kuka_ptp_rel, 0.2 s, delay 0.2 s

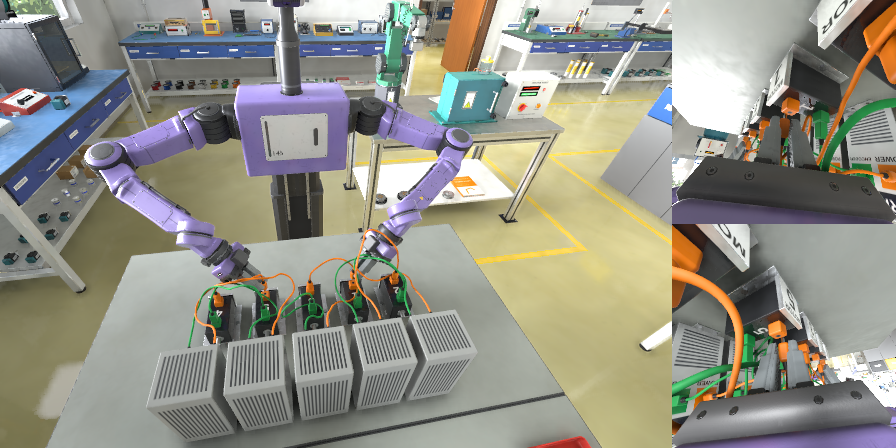R joints 74 67 87 116 -71 -44 -20, 482 -142 117, 24 63 -74, -94 35 0, 15. L joints 68 65 94 115 -74 -47 -17, 483 129 117, 23 -63 -75, 94 33 0, 15. Torso joints 801. Base. Camera 1016 -43 787, -73 15 -66, 18 98 2

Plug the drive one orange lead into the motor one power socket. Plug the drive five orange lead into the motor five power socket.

R: PTP_REL {A1 0.00, A2 0.06, A3 0.00, A4 0.05, A5 0.00, A6 0.02, A7 -0.02}
R: GRIP(0.0)
L: PTP_REL {A1 0.03, A2 0.01, A3 -0.02, A4 0.06, A5 -0.06, A6 0.01, A7 0.08}
L: GRIP(0.0)
